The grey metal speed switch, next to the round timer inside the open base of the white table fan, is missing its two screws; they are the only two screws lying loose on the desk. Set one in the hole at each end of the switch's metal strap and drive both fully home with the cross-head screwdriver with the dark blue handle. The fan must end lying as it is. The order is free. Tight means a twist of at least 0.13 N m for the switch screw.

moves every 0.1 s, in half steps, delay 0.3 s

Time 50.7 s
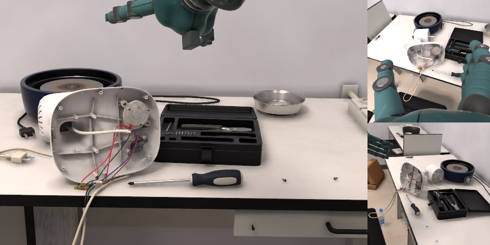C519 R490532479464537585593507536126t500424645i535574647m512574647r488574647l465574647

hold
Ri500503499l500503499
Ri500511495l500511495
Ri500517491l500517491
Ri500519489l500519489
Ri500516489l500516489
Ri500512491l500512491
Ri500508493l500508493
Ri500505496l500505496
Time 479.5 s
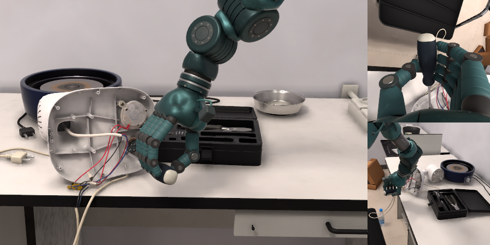C519 R490602493459585467418450472024t500477645i535519646m512519646r488518646l465516646

R503502505490504522500
R501502504490504522500
R501502502489504524500
R503504503489504524500
R503504505490504522500
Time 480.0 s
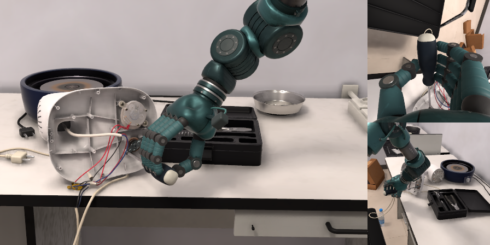C519 R491602493444574463427435479024t500477645i535519646m512519646r488518646l465516646

R501504504490502520500
R501502504494502515500
hold
hold
hold
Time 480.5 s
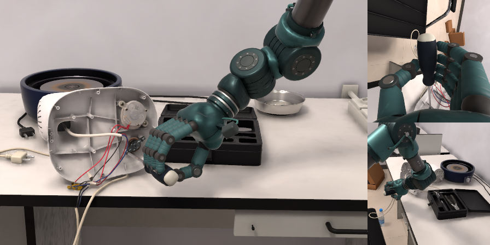C519 R491603493431560458440421486024t500477645i535519646m512519646r488518646l465516646

R500500500
hold
R501498496
R502498494
R502498492
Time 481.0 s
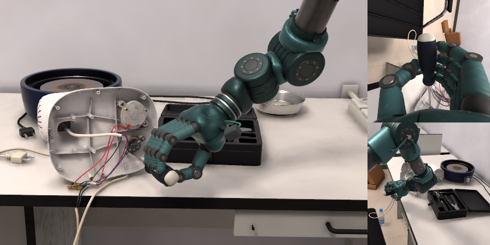C519 R491603493430559459441420487024t500477645i535519646m512519646r488518646l465516646

R503498490
R505498491
R505498491
hold
hold
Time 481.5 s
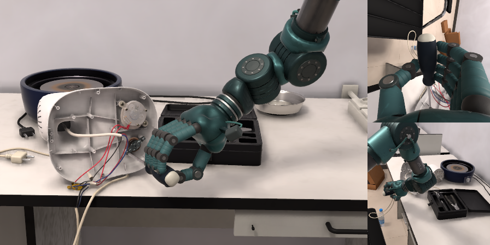C519 R492602491430558459441420487024t500477645i535519646m512519646r488518646l465516646

hold
R498498501506498487500
R496498501511496476500
R494496500514494471500
R493496504515494469500
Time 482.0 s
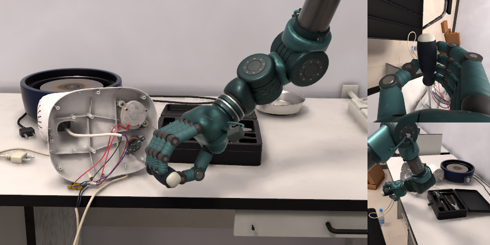C519 R492602491432561459439422486024t500477645i535519646m512519646r488518646l465516646

R493494504515494469500
R493496502515496469500
R495496503514496471500
R493498502513496475500
R495498503509498484500
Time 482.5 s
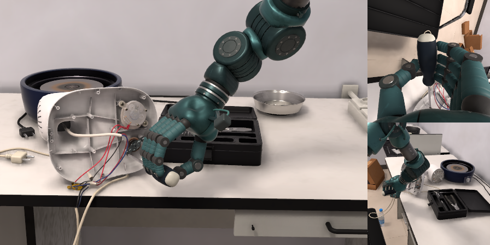C519 R491602491451579464423441475024t500477645i535519646m512519646r488518646l465516646

R498500501505498491500
R499500504
hold
R499500502
R499500502
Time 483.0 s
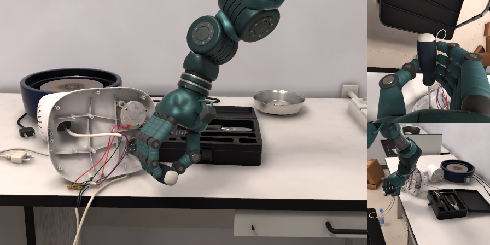C519 R490602492465589470415456469024t500477645i535519646m512519646r488518646l465516646

hold
hold
R500498500
R502498499
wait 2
R499500502
hold
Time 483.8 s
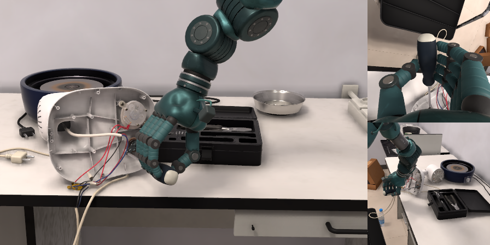C519 R490602492465589470415457469024t500477645i535519646m512519646r488518646l465516646

R499500502
R499500502
hold
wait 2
R499500502
hold
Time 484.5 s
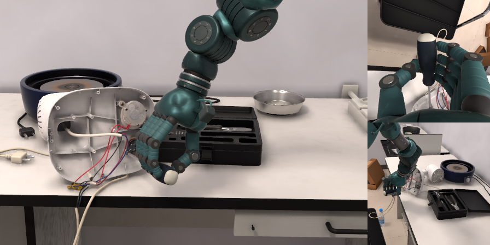C519 R490602493466589470415457469024t500477645i535519646m512519646r488518646l465516646

R499500504
hold
R499500504498502506500
R501500504495502511500
R503502505494502515500
R501502504493502517500
R501502504493504519500
R501500504490504520500
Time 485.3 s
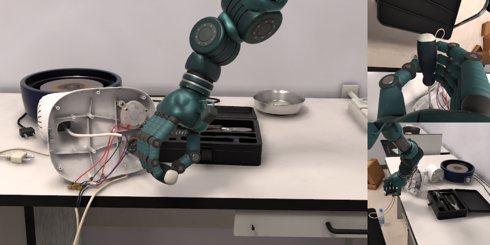C519 R490602493460586467418451471024t500477645i535519646m512519646r488518646l465516646

R501502504490504520500
R501502504490504520500
R501502504492504521500
R501502504492504521500
R501504504491502518500
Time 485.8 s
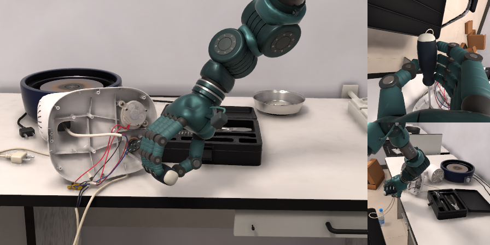C519 R491602493446576463426436478024t500477645i535519646m512519646r488518646l465516646

R501502504491502518500
R501502504493502517500
R501500504494502513500
R501500504495502511500
R501502504495502511500
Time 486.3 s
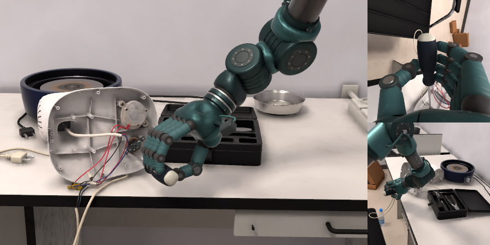C519 R491603493435564459436425484024t500477645i535519646m512519646r488518646l465516646

R499502504498502508500
hold
hold
R499500502
R500500500
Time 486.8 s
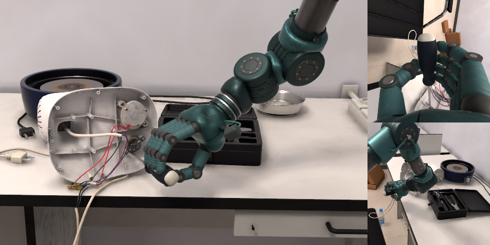C519 R491603493430559458441421487024t500477645i535519646m512519646r488518646l465516646

R501500498
R502498494
R502498492
R505498491
R505498491
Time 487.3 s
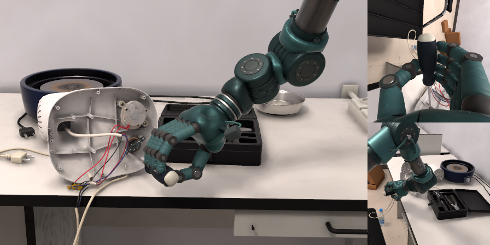C519 R491603493430558459441420487024t500477645i535519646m512519646r488518646l465516646

R504498493
R501498496
hold
hold
hold
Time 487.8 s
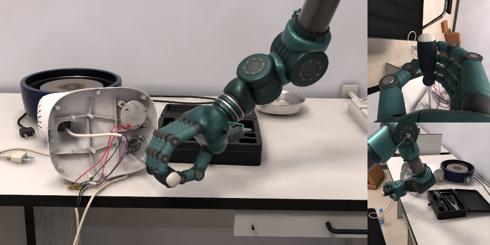C519 R492602491430558459441420487024t500477645i535519646m512519646r488518646l465516646

R502498494504498493500
R501496490507498483500
R501494488510496478500
R503492488511496474500
R505490491512496472500
R505490491514496471500
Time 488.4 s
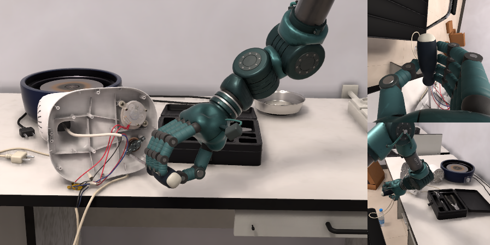C519 R492602489437566460434427483024t500477645i535519646m512519646r488518646l465516646

R505488495515494469500
R507488498515494469500
R506486502515494467500
R505486504516494465500
R505486504518494466500
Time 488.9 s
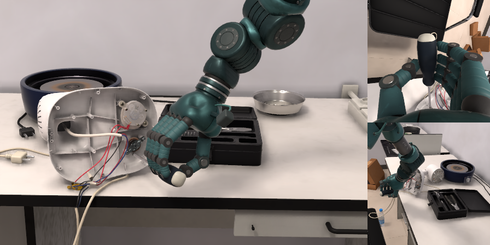C519 R494600488458585467419449472024t500477645i535519646m512519646r488518646l465516646

R507488504518494466500
R505488504516494465500
R505488504516494465500
R503488505515494467500
R503490505515494467500
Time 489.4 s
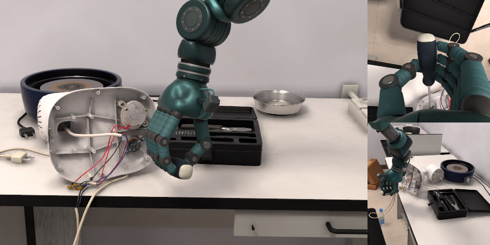C519 R497597489488597478409480463024t500477645i535519646m512519646r488518646l465516646

R503494505515496467500
R499496504515494469500
R497498503514494473500
R498500501514496473500
R496502501513496475500
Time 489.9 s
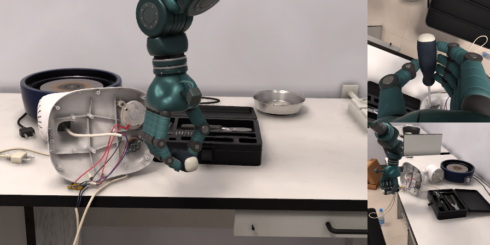C519 R498594490517598491410511458024t500477645i535519646m512519646r488518646l465516646

R494504500510496480500
R496502501506498487500
hold
hold
hold
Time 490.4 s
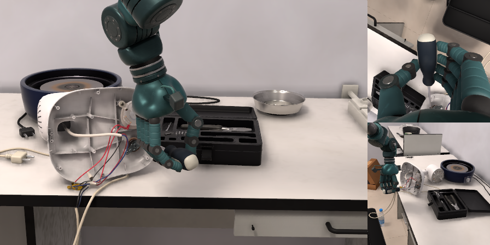C519 R497594491535594500415532457024t500477645i535519646m512519646r488518646l465516646

R499500502
R498500506
R498500508
R498500508
R498502506
R498502506
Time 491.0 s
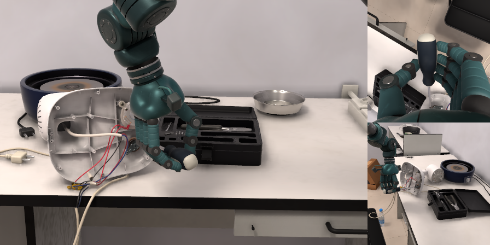C519 R497594492535594501415532457024t500477645i535519646m512519646r488518646l465516646

R498500506
hold
R499500502
R499500502
R499500504
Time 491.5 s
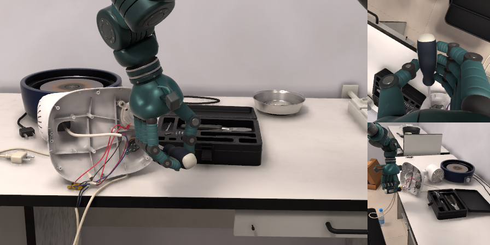C519 R497595493535594501415532457024t500477645i535519646m512519646r488518646l465516646

hold
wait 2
R498498499
hold
hold
R499500502
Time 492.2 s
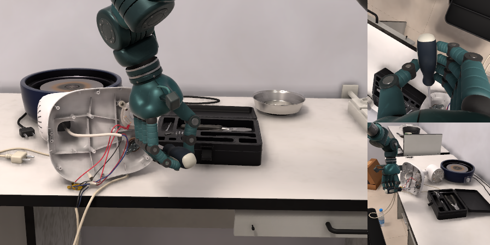C519 R497595494535594501415532457024t500477645i535519646m512519646r488518646l465516646

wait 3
R499500502
hold
R499500502
hold
R501500502498500506500
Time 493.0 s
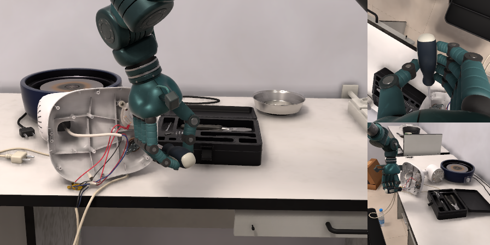C519 R496595494535594501416532457024t500477645i535519646m512519646r488518646l465516646

R501498502495500511500
R501498502494502513500
R501500502494504515500
R503500503493504517500
R503496503491502518500
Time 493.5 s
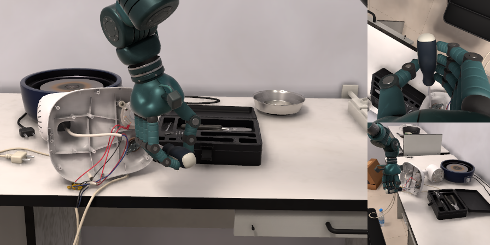C519 R496595494531595499414527457024t500477645i535519646m512519646r488518646l465516646

R503498503490502520500
R503498503489504524500
R503500503489504526500
R503500503489504526500
R503498503489504524500
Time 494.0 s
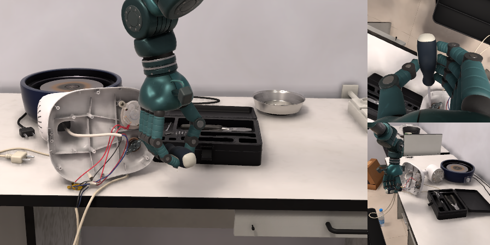C519 R497595495514599490410508458024t500477645i535519646m512519646r488518646l465516646

R503498503487504523500
R503500503487504523500
R505500504489504526500
R505500504489504526500
R503500503489504524500
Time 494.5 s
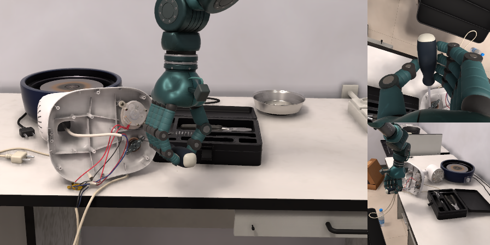C519 R498595495492598480409485462024t500477645i535519646m512519646r488518646l465516646

R503502503487504523500
R503502503489504526500
R505502504489504526500
R503500503489504524500
R503502503489504524500
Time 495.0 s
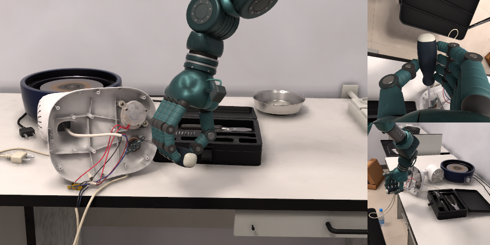C519 R498595495473592473412465467024t500477645i535519646m512519646r488518646l465516646

R503502503489504524500
R503502503487504523500
R503502503487504525500
R503504503489504526500
R504504501489504524500
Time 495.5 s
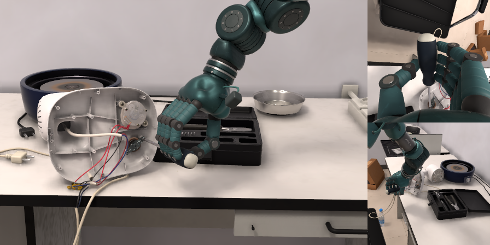C519 R499595495454582466421444474024t500477645i535519646m512519646r488518646l465516646

R504504501489504524500
R503504503489504524500
R503504503489504524500
R503504503489504524500
R504504501489504526500
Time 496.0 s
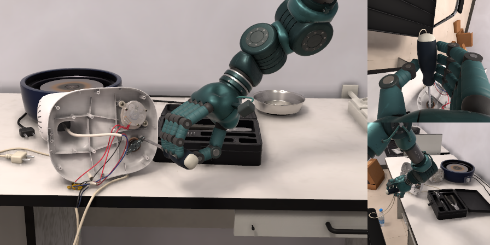C519 R499596496436566460434427483024t500477645i535519646m512519646r488518646l465516646

R502504501489504526500
R502504501489504524500
R504504501489504524500
R502504501489504524500
R502506501489502524500
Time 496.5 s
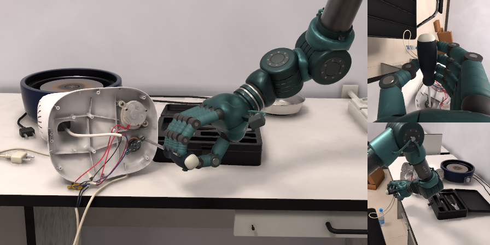C519 R500596496422545457453412494024t500477645i535519646m512519646r488518646l465516646

R502506501489502524500
R502504501490504522500
R502502501492504514500
hold
hold
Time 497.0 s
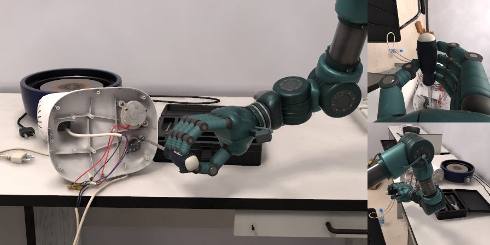C519 R500597496414525456471404503024t500477645i535519646m512519646r488518646l465516646

hold
R499500498
R499498496
R501498496
R501498498501498498500
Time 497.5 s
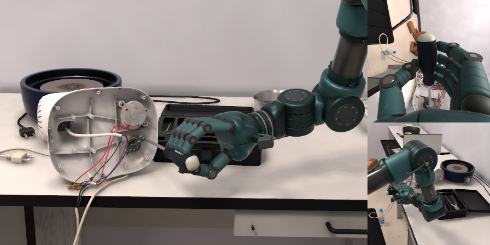C519 R500597496412521457475403505024t500477645i535518646m512519646r488518646l465516646

R501496498506496487500
R498494499513496475500
R498494499515496469500
R498494499515494467500
R496494499515494467500
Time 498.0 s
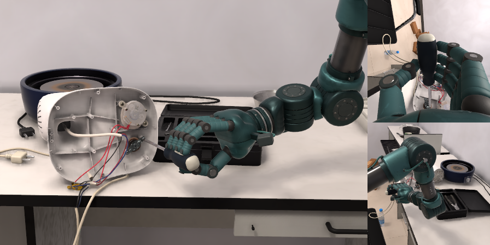C519 R500597495415530456466406501024t500477645i535518646m512519646r488518646l465516646

R496494499515494467500
R496494499515496467500
R496494501515496467500
R496494499515494467500
R496494499515494467500
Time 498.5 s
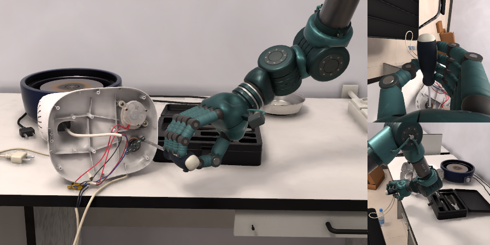C519 R500596495430559459441420487024t500477645i535518646m512519646r488518646l465516646

R494494498515494469500
R494494498515494467500
R494496498515494467500
R494496498517496467500
R495498496517496467500
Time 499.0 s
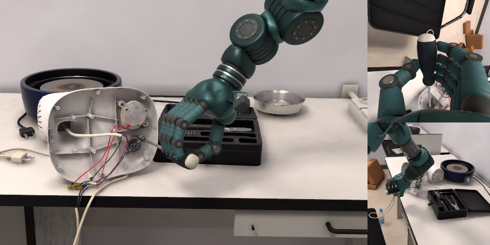C519 R499595495456583466420446473024t500477645i535518646m512519646r488518646l465516646

R495496496515494467500
R494496498515494467500
R492498498515494467500
R492500498515494467500
R495500496515494467500
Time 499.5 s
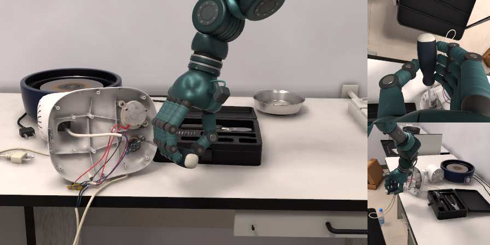C519 R499595494480595475411472465024t500477645i535518646m512519646r488518646l465516646

R495500496515494467500
R493500496515494467500
R493502496515494467500
R492502498517494467500
R492502498517494467500
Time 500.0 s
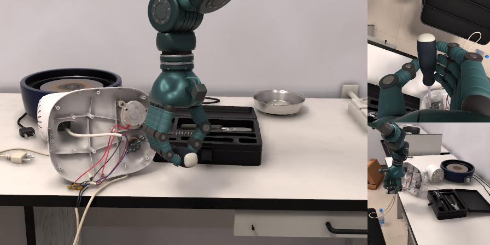C519 R497594494513599489409507458024t500477645i535518646m512519646r488518646l465516646

R495502496515496469500
R497502497510498480500
R499502498505498491500
R500502500
hold
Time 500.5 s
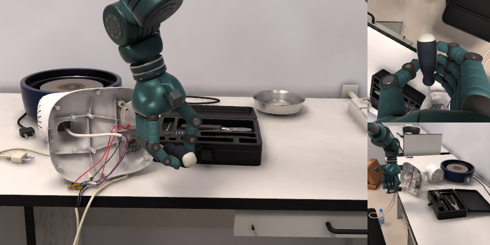C519 R497594494534594500415531458024t500477645i535518646m512519646r488518646l465516646

hold
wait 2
R501498502
hold
R499498504
hold
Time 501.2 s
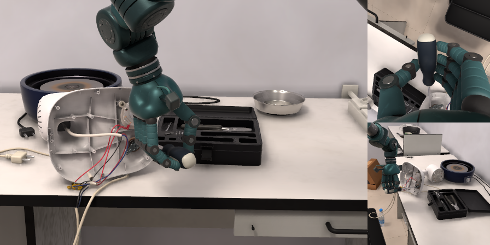C519 R497595494535594501416532457024t500477645i535518646m512519646r488518646l465516646

R499500502
hold
hold
R499500502
R499502504
hold
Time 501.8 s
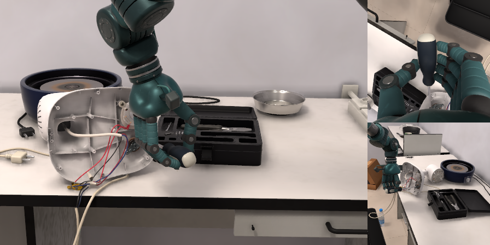C519 R497595494535594501416532457024t500477645i535518646m512519646r488518646l465516646

hold
R499498502498500506500
R499498502495502511500
R501498504494502515500
R501500504494502515500
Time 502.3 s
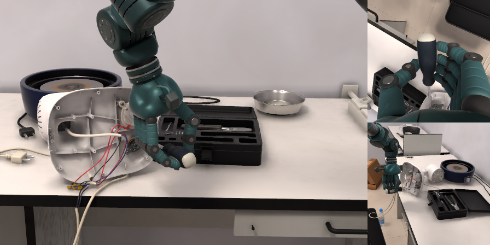C519 R497595494534594500415531457024t500477645i535519646m512519646r488518646l465516646

R503500505493502517500
R503498503491502518500
R503498503490504522500
R503498503489504524500
R503498503489504524500
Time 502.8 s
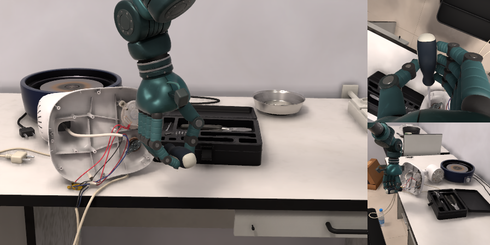C519 R497595495521598494411517458024t500477645i535519646m512519646r488518646l465516646

R503500503487504523500
R503500503487504525500
R503498503489504526500
R503498503489504524500
R503500503489504524500
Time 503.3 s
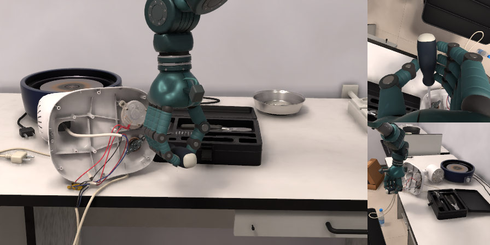C519 R498595495501599484408494460024t500477645i535519646m512519646r488518646l465516646

R503500503489504526500
R505500504487504525500
R505500504487504525500
R503502503489504524500
R503502503489504524500
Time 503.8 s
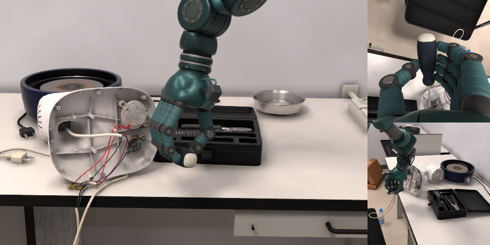C519 R498595495479595475411471465024t500477645i535519646m512519646r488518646l465516646

R503500503489504524500
R503500503489504524500
R503502503489504526500
R503504503489504526500
R503502503489504524500
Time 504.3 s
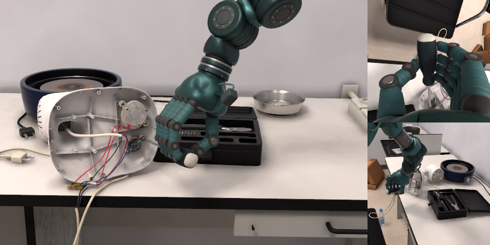C519 R499595496459585468418450472024t500477645i535519646m512519646r488518646l465516646

R503502503489504524500
R503502503489504524500
R503504503489504526500
R501504502489504526500
R503504503489502524500
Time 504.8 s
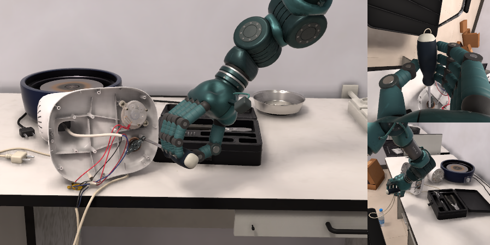C519 R499595496441571462430432480024t500477645i535519646m512519646r488518646l465516646

R503504503489502524500
R501504502489504524500
R501504502489504524500
R501504502489504526500
R501504502489504526500
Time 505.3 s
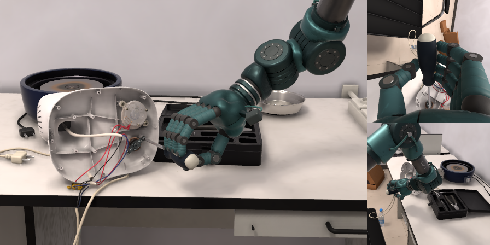C519 R500596496425552458447416491024t500477645i535519646m512519646r488518646l465516646

R501504502489504524500
R501504502489504524500
R502504501489504526500
R502504501489504524500
R501504502494502515500
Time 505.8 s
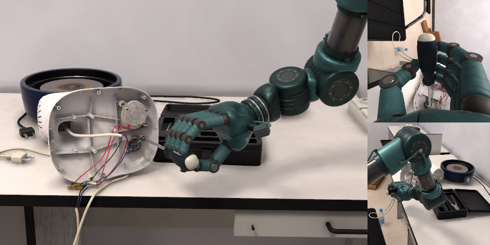C519 R500596496416533457464407500024t500477645i535519646m512519646r488518646l465516646

hold
R498500501499500502500
hold
hold
hold
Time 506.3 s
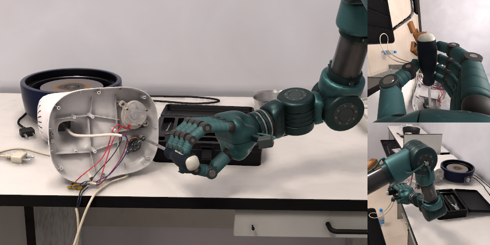C519 R500597496412521457475403505024t500477645i535519646m512519646r488518646l465516646

R501498498
R503498497
hold
R501500496501500498500
R499498498506498487500
R498494499511496476500
R498492499515494469500
